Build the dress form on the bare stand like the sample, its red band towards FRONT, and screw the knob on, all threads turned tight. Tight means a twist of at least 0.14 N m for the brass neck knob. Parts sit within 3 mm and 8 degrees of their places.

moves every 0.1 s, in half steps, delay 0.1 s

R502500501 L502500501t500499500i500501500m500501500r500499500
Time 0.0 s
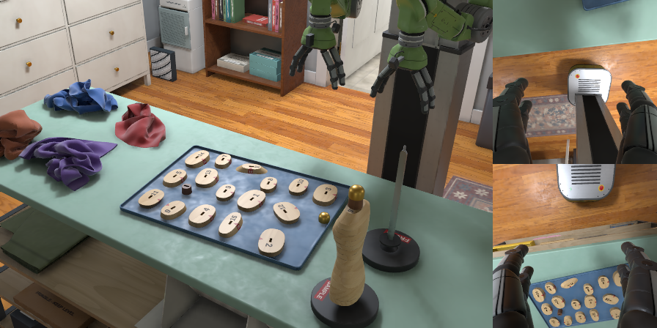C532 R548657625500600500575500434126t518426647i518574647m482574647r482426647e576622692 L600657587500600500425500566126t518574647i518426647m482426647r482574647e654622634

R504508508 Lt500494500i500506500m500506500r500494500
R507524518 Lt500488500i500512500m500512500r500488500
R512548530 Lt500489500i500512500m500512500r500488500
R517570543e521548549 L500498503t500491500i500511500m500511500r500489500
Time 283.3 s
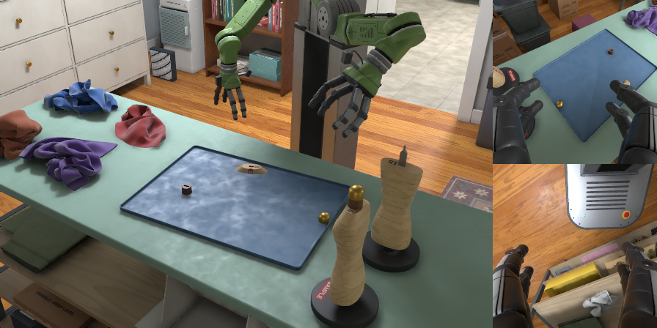C532 R479729725500600500550500414126t518426647i518574647m482574647r482426647e524611756 L543647544435572474463500593098t518557647i518443647m482443647r482557647e560615629

B523449500
B521455500
B516464500
B511476500
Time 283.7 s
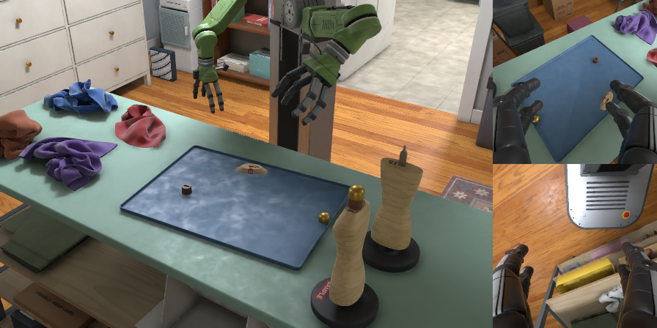C532 R459729739500600500551500414126t518426647i518574647m482574647r482426647e503611771 L523647558435572474463500593098t518557647i518443647m482443647r482557647e540615643

B505488500
hold
hold
hold
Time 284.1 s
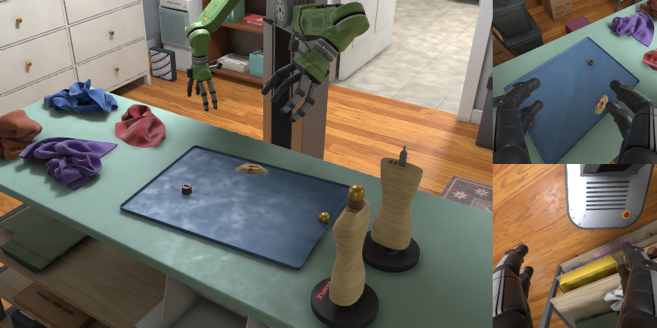C532 R455729741500600500551500414126t518426647i518574647m482574647r482426647e497611775 L519648560435572474463500593098t518557647i518443647m482443647r482557647e534615647

hold
hold
hold
hold
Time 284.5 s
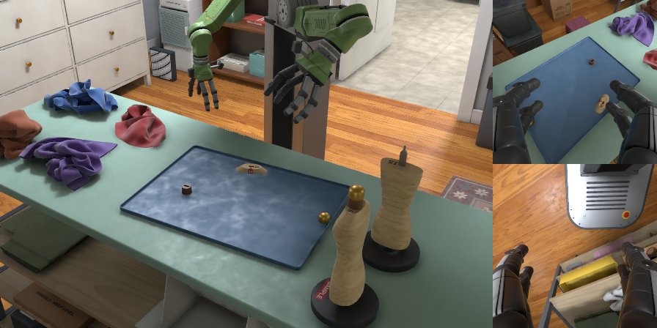C532 R456729741500600500551500414126t518426647i518574647m482574647r482426647e498611775 L520648560435572475463500593098t518557647i518443647m482443647r482557647e534615647

hold
hold
hold
R500508500e500508500 L499508502e500508500
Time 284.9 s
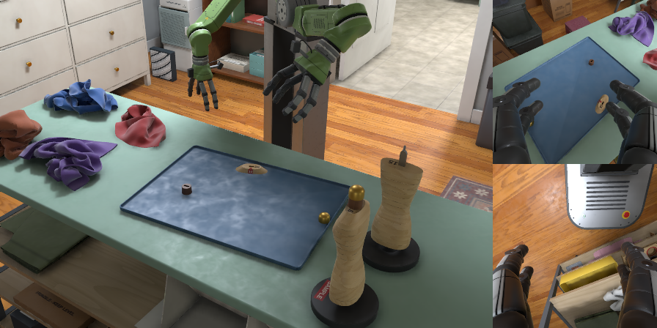C532 R455729741500600500551500414126t518426647i518574647m482574647r482426647e498611775 L520648560435572475463500593098t518557647i518443647m482443647r482557647e534615647

R499522502e500522500 L498520503e500522500
R499534502e500534500 L498530503e500534500
R499542502e500540500 L499540502e500540500
R499550502e497546498 L500550500e500544500
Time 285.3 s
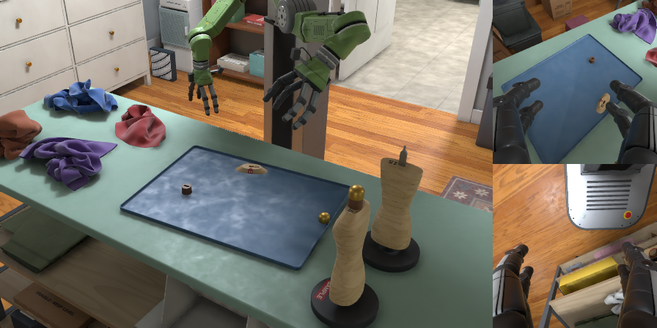C532 R455734741500600500551500414126t518426647i518574647m482574647r482426647e497616775 L520653560435572475463500593098t518557647i518443647m482443647r482557647e534619647

R500552500e497550498 L500552500e500546500
R500550500e498548499 L499548502e500546500
R499544502e500544500 L499542502e500546500
R500544503e502544501 L499542502e500546500
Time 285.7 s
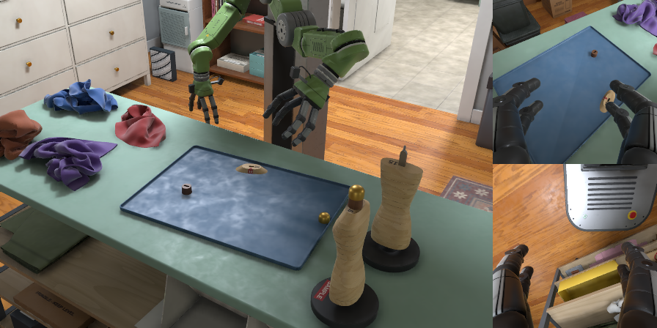C532 R455746741500600500551500414126t518426647i518574647m482574647r482426647e497626775 L520665560435572475463500593098t518557647i518443647m482443647r482557647e534629647

R500544503e502544501 L499542502e500544500
R499542502e502542501 L500540503e500542500
R500542500e500542500 L500540503e500542500
R502544501e500542500 L499542502e500542500
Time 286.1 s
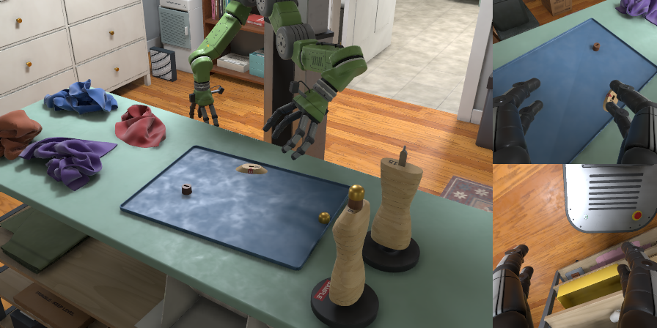C532 R455755741500600500551500414126t518426647i518574647m482574647r482426647e497636775 L520674560435572475463500593098t518557647i518443647m482443647r482557647e534639647

R500542503e500542500 L499540502e500542500
R499540502e500540500 L500538500e500542500
R500540500e500542500 L500540500e500542500
R500536500e503538502 L499534502e500540500
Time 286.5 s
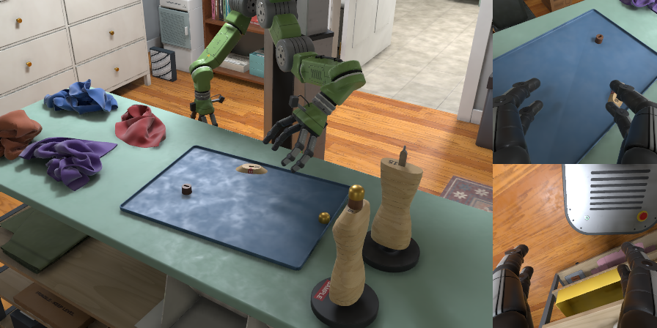C532 R455765741500600500551500414126t518426647i518574647m482574647r482426647e497645775 L520684560435572475463500593098t518557647i518443647m482443647r482557647e534649647

R499526502e505532504 L499524502e500536500
R499514502e505520504 L499512502
Re502506501
hold
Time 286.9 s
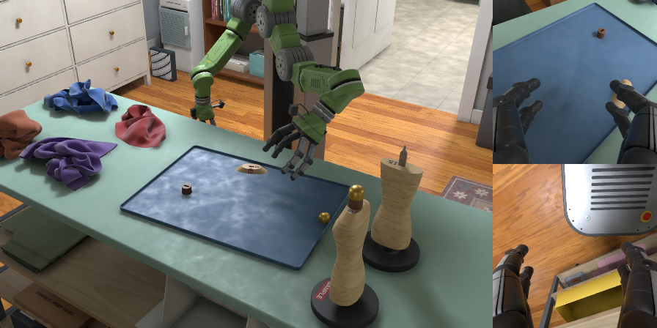C532 R455769741500600500551500414126t518426647i518574647m482574647r482426647e498652775 L520688560435572474463500593098t518557647i518443647m482443647r482557647e534656647

hold
hold
R500500500 L499500504t500499500m500501500
L493500512498508503500t500494500i500505500m500506500r500495500
L483500522497516508500t500488500i500511500m500512500r500489500
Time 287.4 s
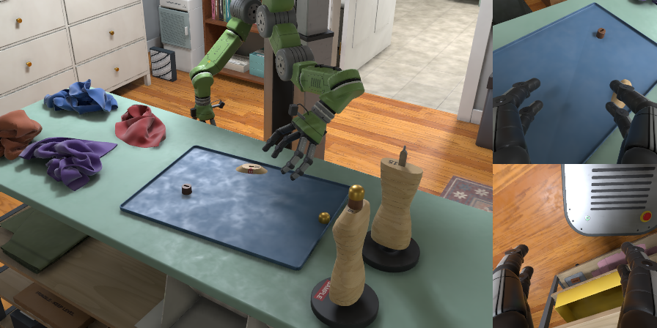C532 R455769741500600500551500414126t518426647i518574647m482574647r482426647e498652775 L520688560435572475463500593098t518557647i518443647m482443647r482557647e534656647

L469502537496524512500i500511500m500512500r500489500
L461506548496532515500t500493500i500511500m500512500r500489500
L457508555497536518500t500496500i500511500m500512500r500489500
L456508554498538519500t500496500i500512500m500512500r500489500
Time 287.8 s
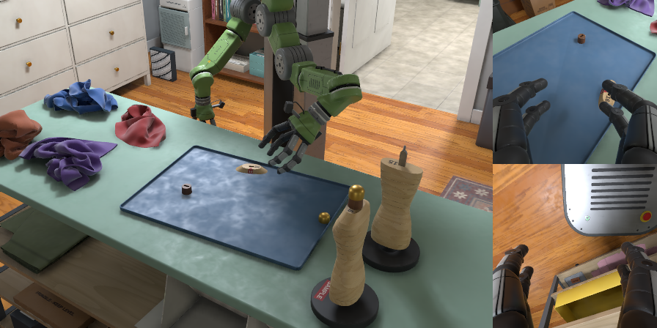C532 R455769741500600500551500414126t518426647i518574647m482574647r482426647e498652775 L513689568426566485480500598075t518545647i518455647m482456647r482545647e533656649

L457510553501538518500t500495500i500512500m500512500r500488500
L458514551501536518500t500492500i500511500m500505500r500489500
L465516542502530514500t500488500i500505500m500505500r500494500
L474516530501522511500t500488500i500504500m500504500r500495500
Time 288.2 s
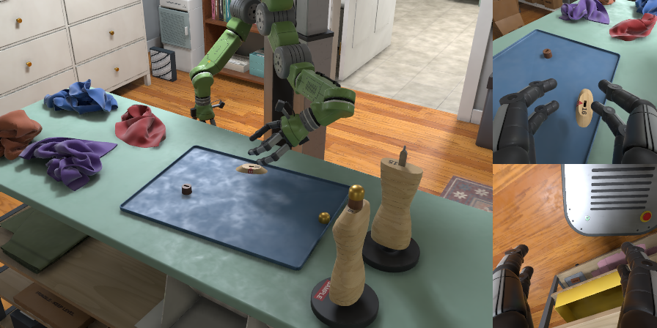C532 R455769741500600500551500414126t518426647i518574647m482574647r482426647e498652775 L504691580416555506507500600055t518539647i518468647m482469647r482532647e532655649

L485516516502514507500t500496499i500509498m500510498r500491498
L494516508t500498500i500502500m500502500r500498500
L498510503t500498500
hold
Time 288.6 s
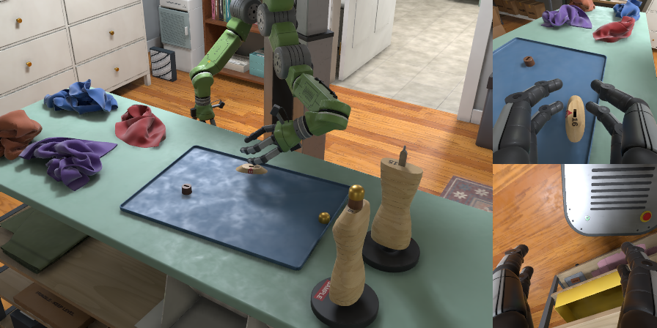C532 R455769741500600500551500414126t518426647i518574647m482574647r482426647e498652775 L500694584415550516519500598038t518530647i518475646m482476646r482524646e532655648

Li500499500
hold
hold
hold
L499498502
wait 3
L500510500
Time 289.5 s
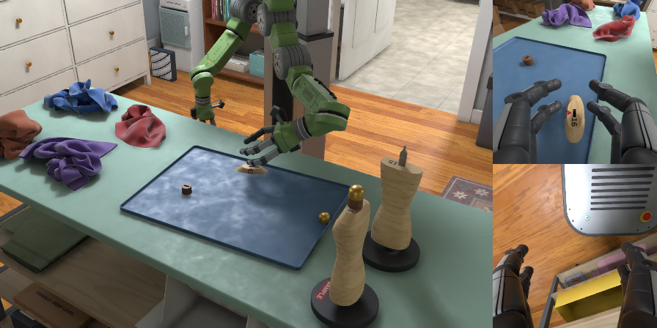C532 R455769741500600500551500414126t518426647i518574647m482574647r482426647e498652775 L500695585415550516519500598038t518527647i518473647m482473647r482527647e532655648

L500522497
L498524499
L500524500
L500518500
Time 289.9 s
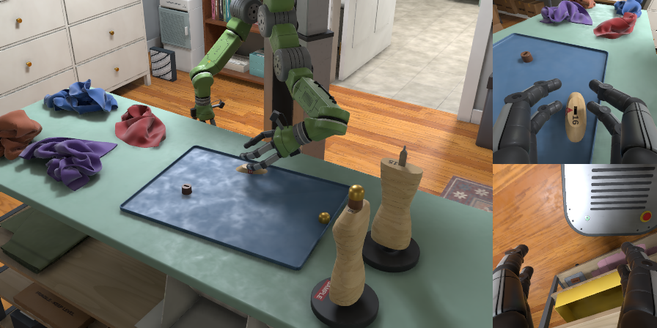C532 R455769741500600500551500414126t518426647i518574647m482574647r482426647e498652775 L500699584415550516519500598038t518527647i518473647m482473647r482527647e532657647

L499512502
L499506502
L500504500
hold
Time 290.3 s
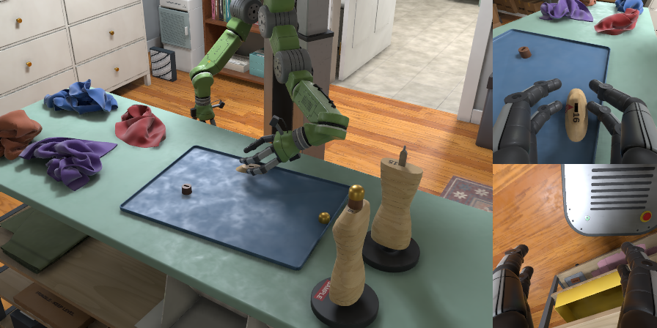C532 R455769741500600500551500414126t518426647i518574647m482574647r482426647e498652775 L500702584415550516519500598038t518527647i518473647m482473647r482527647e532658647

L498500499
L498500496
L498498493
L498498493
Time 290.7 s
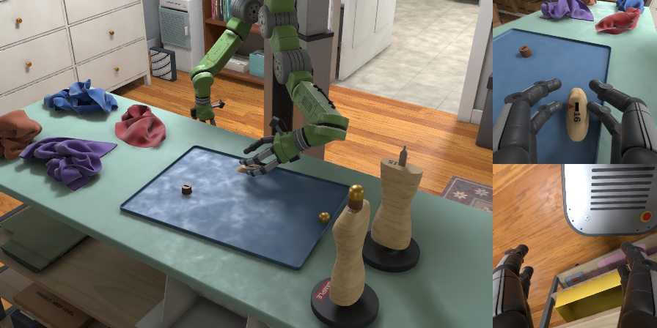C532 R455769741500600500551500414126t518426647i518574647m482574647r482426647e498652775 L500702583415550516519500598038t518527647i518473647m482473647r482527647e532658646

hold
hold
L500498500
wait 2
L501502506
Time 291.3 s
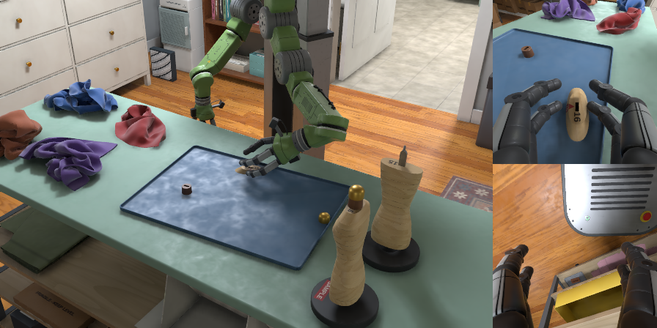C532 R455769741500600500551500414126t518426647i518574647m482574647r482426647e498652775 L499702582415550516519500598038t518527647i518473647m482473647r482527647e532658645

L501502508
L501502506
L500502503
L500504503
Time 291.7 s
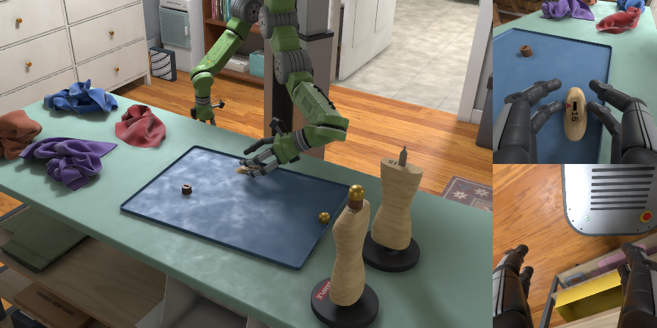C532 R455769741500600500551500414126t518426647i518574647m482574647r482426647e498652775 L500703583415550516518500598038t518527647i518473647m482473647r482527647e532658646

hold
L499500502
L499500502
hold
hold
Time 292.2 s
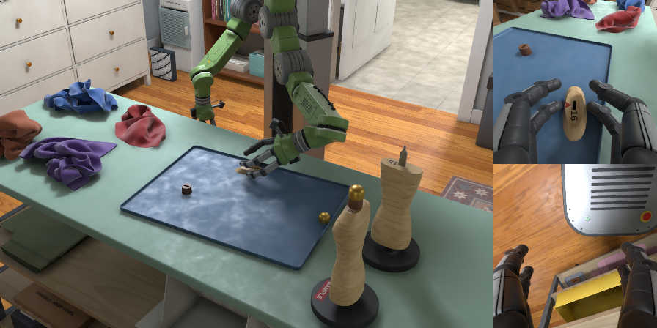C532 R455769741500600500551500414126t518426647i518574647m482574647r482426647e498652775 L500704583415550516519500598038t518527647i518473647m482473647r482527647e532658646

Lm500506500r500493500
Lm500510498r500490498
Lm500510497r500490497
Lm500510497r500490497
Lm500510497r500490497
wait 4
L508500496499494502500
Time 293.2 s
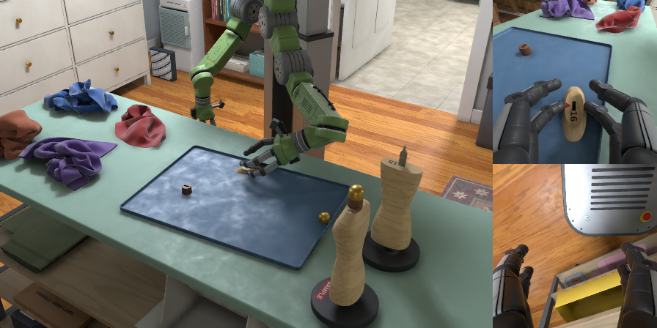C532 R455769741500600500551500414126t518426647i518574647m482574647r482426647e498652775 L500704583415550516519500598038t518527647i518473647m482478646r482522646e532658646

L517500491497488500500
L529500485497480500500
L537500478499472502500
L538500476500470500500
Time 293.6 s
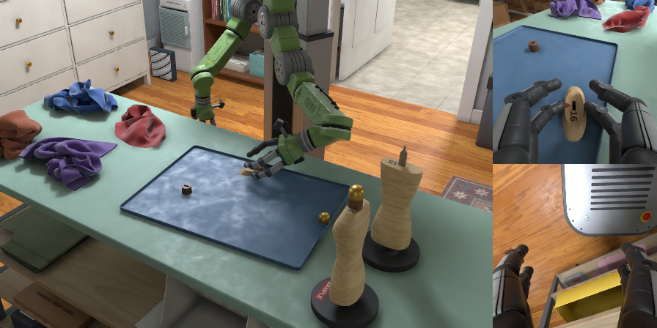C532 R455769741500600500551500414126t518426647i518574647m482574647r482426647e498652775 L503704581414550508510501600038t518527647i518473647m482478646r482522646e533659647

L541500476500472500500
L541500476500470500500
L540500475498470499500
L540500475498470499500
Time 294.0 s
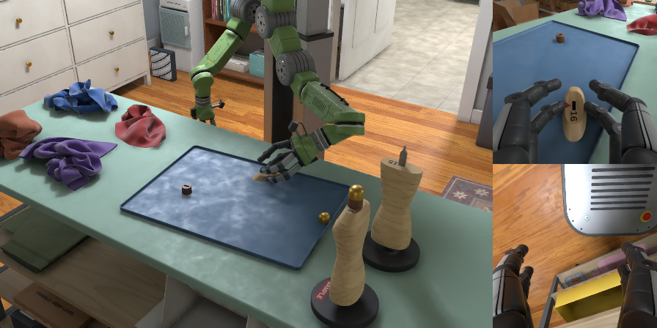C532 R455769741500600500551500414126t518426647i518574647m482574647r482426647e498652775 L512704574414549489487501599038t518527647i518473647m482478646r482522646e535661651

L540500475500470500500e501512516
L540500475500470500500e501512516
Re502500501 L540500475500470500500e499510514
L538498476498470499500
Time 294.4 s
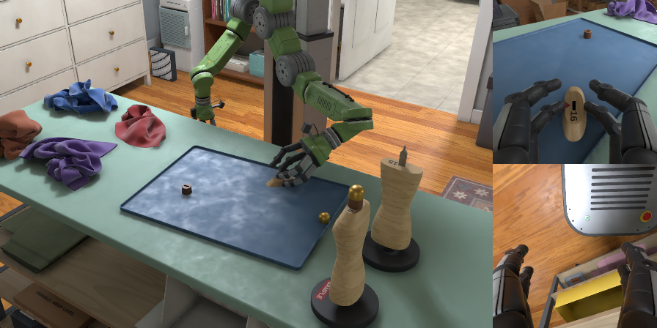C532 R455769741500600500551500414126t518426647i518574647m482574647r482426647e498653776 L522704568419549469465501594038t518527647i518473647m482478646r482522646e535663654

L538500476498472499500
L540500475500470500500
L540500475500470500500
L540500475500470497500
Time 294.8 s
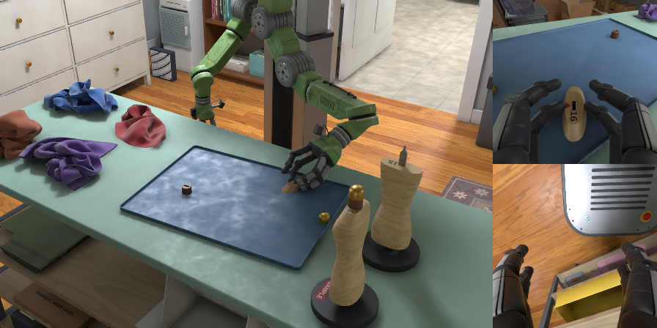C532 R455769741500600500551500414126t518426647i518574647m482574647r482426647e498652775 L531704562427549452445501584038t518527647i518473647m482478646r482522646e535664656

L540500475500470497500
L540500475500470500500
L538500476500470500500
L538500474500470500500
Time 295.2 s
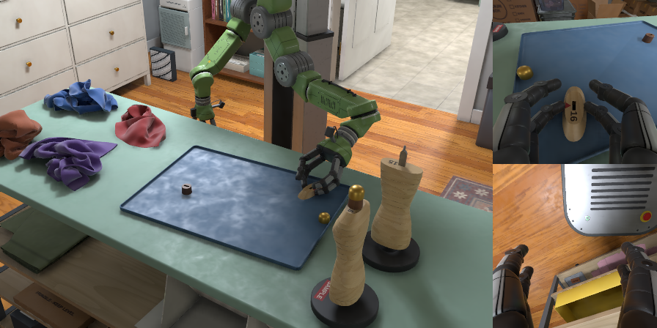C532 R455769741500600500551500414126t518426647i518574647m482574647r482426647e498652775 L540704556440550438428501570038t518527647i518473647m482478646r482522646e534665658

L537500475498470499500
L530498480495476491500
L520496487491482485500
L509496492489486481500
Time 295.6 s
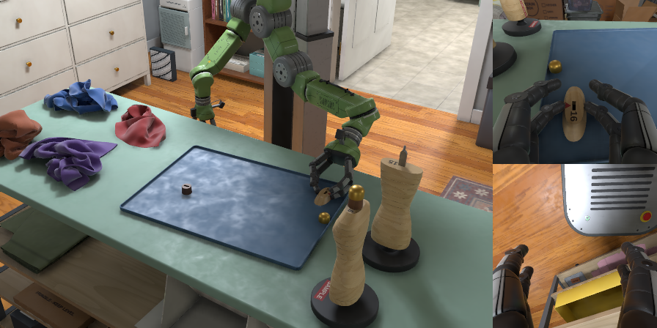C532 R455769741500600500551500414126t518426647i518574647m482574647r482426647e498652775 L549703550455550426416503554038t518527647i518473647m482478646r482522646e533666660

L502496497487492477500
L499496502486496476500
L495496504486498476500
L493496502489500479500
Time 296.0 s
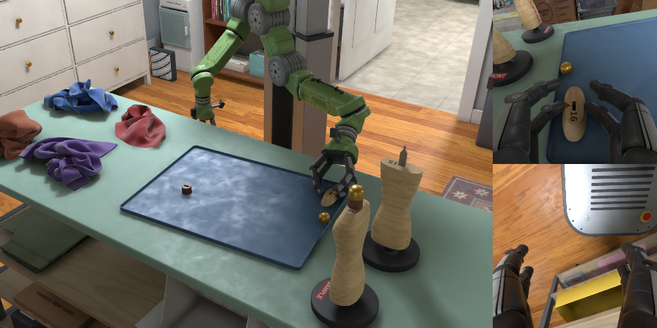C532 R455769741500600500551500414126t518426647i518574647m482574647r482426647e498652775 L550703549468549419414521547038t518527647i518473647m482478646r482522646e529667665

L495498504492500484500
L496498502493500490500
hold
L500498500498500499500
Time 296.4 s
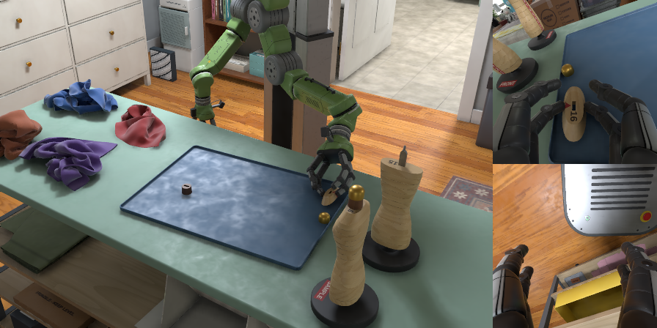C532 R455769741500600500551500414126t518426647i518574647m482574647r482426647e498652775 L549702549474547415418535545038t518527647i518473647m482478646r482521646e527668669

hold
hold
hold
L501500498
L505500496501500498500
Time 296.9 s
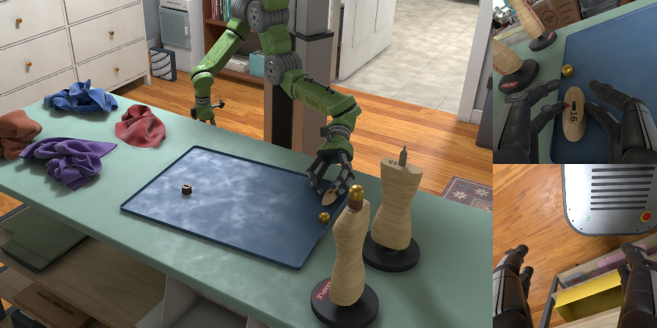C532 R455769741500600500551500414126t518426647i518574647m482574647r482426647e498652775 L550702549474546415418536544038t518527647i518473647m482478646r482521646e527668669

L512500494
L516500492
L516500492
L515500494500500503500
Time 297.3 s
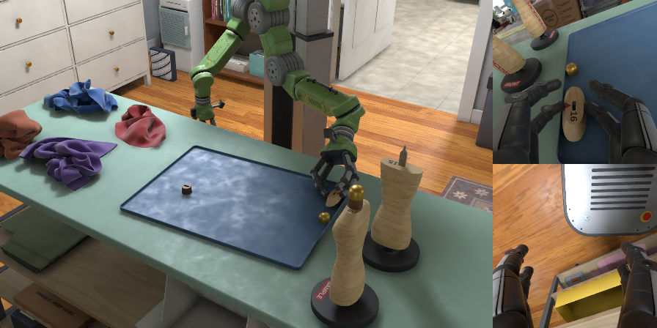C532 R455769741500600500551500414126t518426647i518574647m482574647r482426647e498652775 L552702547475547415418536545038t518527647i518473647m482478646r482521646e528668666

L512500494
L508500496502500504500
L504500498504500505500
L501500498504500505500
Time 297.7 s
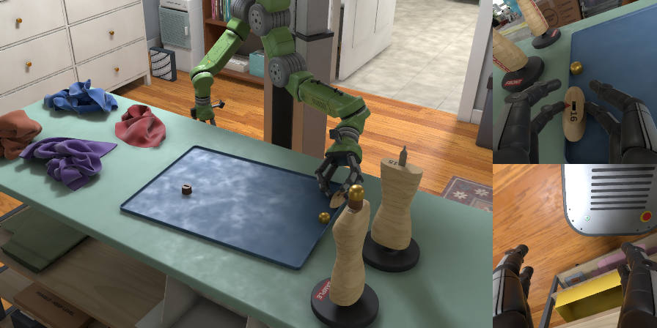C532 R455769741500600500551500414126t518426647i518574647m482574647r482426647e498652775 L555702546473547416417533545038t518527647i518473647m482478646r482522646e530668664

L500500500502500504500
hold
hold
Lm500493500r500502500
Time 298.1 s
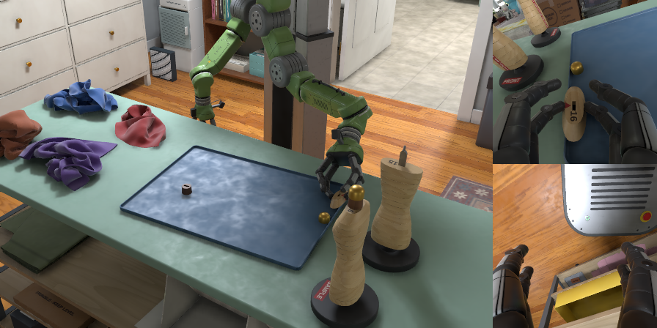C532 R455769741500600500551500414126t518426647i518574647m482574647r482426647e498652775 L555702546472547416416531545038t518527647i518473647m482478646r482521646e531667663

Lm500494500r500503501
Lm500494500r500504501
Lm500493500r500505501
Lm500496500
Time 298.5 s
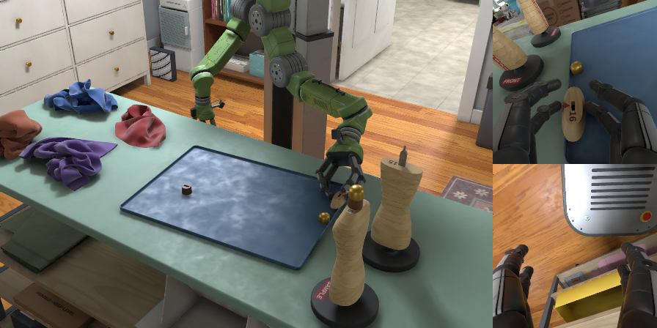C532 R455769741500600500551500414126t518426647i518574647m482574647r482426647e498652775 L555702546472547416416531545038t518527647i518473647m482472646r482523647e531667663

Lm500499500
Lr500503501
Lr500502501
Lr500501501
Lr500500501
hold
Lr500499500
Lr500500499
L501500498502500501500r500501499
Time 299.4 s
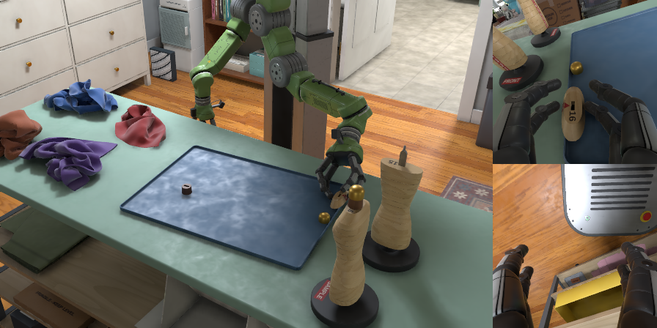C532 R455769741500600500551500414126t518426647i518574647m482574647r482426647e498652775 L555702546472547417416531546038t518527647i518473647m482470646r482523647e530667663

L501498498502500504500
L503498500504500505500r500502500
L503498500505500509500r500501500
L503498500506500512500
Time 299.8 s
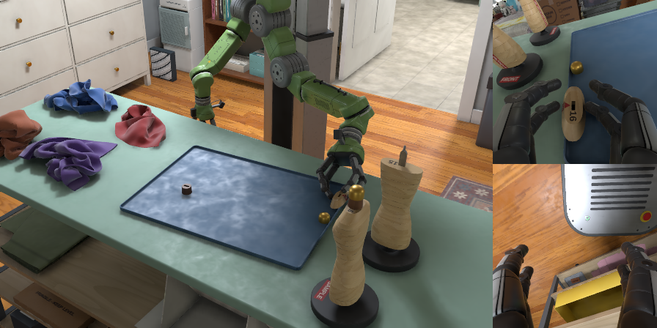C532 R455769741500600500551500414126t518426647i518574647m482574647r482426647e498652775 L555703546470549418415527546038t518527647i518473647m482470646r482523646e531667662

L504498498507500513500r500499500
L504498498507498513500
L503498500507500513500m500499500
L501498498509500515500
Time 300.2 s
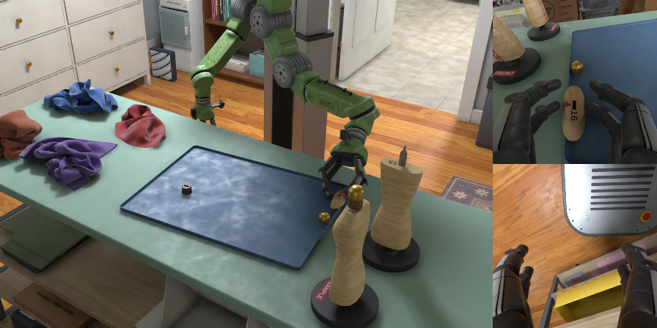C532 R455769741500600500551500414126t518426647i518574647m482574647r482426647e498652775 L556703546466550420413515547038t518527647i518473647m482470646r482523646e533666659

L501500498509500515500m500499501
L503500500506500512500
L503500500504500511500
L500502500504500508500
